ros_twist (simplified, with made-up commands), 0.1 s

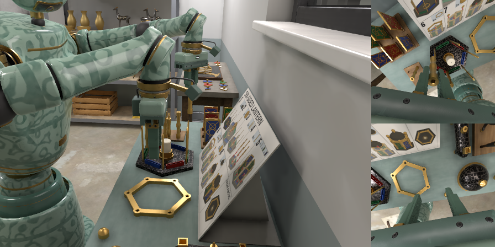R 539 -333 221, 1 0 -100, 3 -100 0, 52. L 606 42 254, 0 0 -100, -68 -73 0, 17. Base. Camera 623 -908 516, -3 92 -38, 100 4 3

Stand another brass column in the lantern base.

right_twist: {linear: {x: 0.000, y: 0.000, z: 0.000}, angular: {x: 0.00, y: 0.00, z: 0.00}}
right_gripper: {position: 0.052}
left_twist: {linear: {x: -0.001, y: -0.012, z: -0.035}, angular: {x: 0.00, y: 0.00, z: 0.00}}
left_gripper: {position: 0.011}
cmd_vel: {linear: {x: 0.000, y: 0.000}, angular: {z: 0.00}}
